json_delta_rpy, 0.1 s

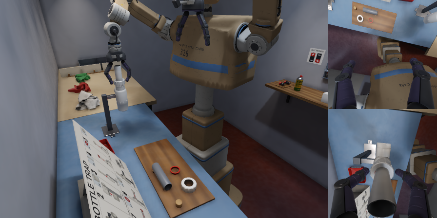R 401 -217 262, 0 0 -100, -98 21 0, 62, tips 0 -39 145, 0 39 146. L 254 127 471, 0 0 -100, 0 -100 0, 126, tips 0 75 146, 0 -74 147. Base. Camera 839 672 592, -56 -69 -46, -77 64 -3

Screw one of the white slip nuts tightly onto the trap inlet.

{"right": {"rotation": {"roll": -0.1, "pitch": -0.1, "yaw": 12.4}}}
